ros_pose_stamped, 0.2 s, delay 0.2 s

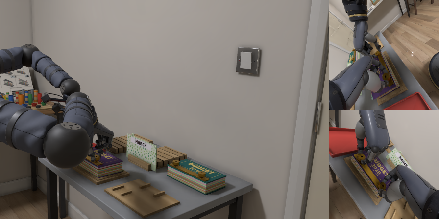R 470 -112 79, 0 0 -100, 84 55 -1, 9, tips 15 30 124, 15 64 125, 7 44 66, -10 41 58, -21 40 53. L 449 6 79, -1 0 -100, -16 99 1, 7, tips 9 -31 123, 20 -62 125, 7 -43 66, -9 -40 59, -21 -40 54. Base. Camera 104 -1150 482, 50 84 -21, 86 -51 4
right_pose: {position: {x: 0.4704, y: -0.1121, z: 0.0791}, orientation: {x: -0.474, y: -0.880, z: 0.003, w: 0.000}}
right_gripper: {position: 0.0086}
right_thumb: {thumb_x: 0.0149, thumb_y: 0.0304, thumb_z: 0.1236}
right_index: {index_x: 0.0151, index_y: 0.0638, index_z: 0.1249}
right_middle: {middle_x: 0.0067, middle_y: 0.0441, middle_z: 0.0659}
right_ring: {ring_x: -0.0099, ring_y: 0.0409, ring_z: 0.0583}
right_little: {little_x: -0.0213, little_y: 0.0397, little_z: 0.0532}
left_pose: {position: {x: 0.4495, y: 0.0057, z: 0.0787}, orientation: {x: 0.081, y: -0.997, z: -0.003, w: 0.003}}
left_gripper: {position: 0.0066}
left_thumb: {thumb_x: 0.0091, thumb_y: -0.0313, thumb_z: 0.1232}
left_index: {index_x: 0.0196, index_y: -0.0624, index_z: 0.1249}
left_middle: {middle_x: 0.0065, middle_y: -0.0434, middle_z: 0.0660}
left_ring: {ring_x: -0.0094, ring_y: -0.0397, ring_z: 0.0587}
left_little: {little_x: -0.0213, little_y: -0.0398, little_z: 0.0537}
base: {forward: 0.0000, left: 0.0000, turn_left: 0.000}

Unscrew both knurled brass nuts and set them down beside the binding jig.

right_pose: {position: {x: 0.4702, y: -0.1116, z: 0.0791}, orientation: {x: -0.275, y: -0.962, z: 0.000, w: 0.002}}
right_gripper: {position: 0.0000}
right_thumb: {thumb_x: 0.0161, thumb_y: 0.0402, thumb_z: 0.1209}
right_index: {index_x: 0.0167, index_y: 0.0549, index_z: 0.1227}
right_middle: {middle_x: 0.0068, middle_y: 0.0451, middle_z: 0.0640}
right_ring: {ring_x: -0.0098, ring_y: 0.0424, ring_z: 0.0569}
right_little: {little_x: -0.0212, little_y: 0.0405, little_z: 0.0520}
left_pose: {position: {x: 0.4484, y: 0.0063, z: 0.0794}, orientation: {x: 0.293, y: -0.956, z: -0.001, w: 0.005}}
left_gripper: {position: 0.0000}
left_thumb: {thumb_x: 0.0192, thumb_y: -0.0349, thumb_z: 0.1222}
left_index: {index_x: 0.0157, index_y: -0.0603, index_z: 0.1234}
left_middle: {middle_x: 0.0066, middle_y: -0.0444, middle_z: 0.0631}
left_ring: {ring_x: -0.0104, ring_y: -0.0410, ring_z: 0.0562}
left_little: {little_x: -0.0213, little_y: -0.0408, little_z: 0.0517}
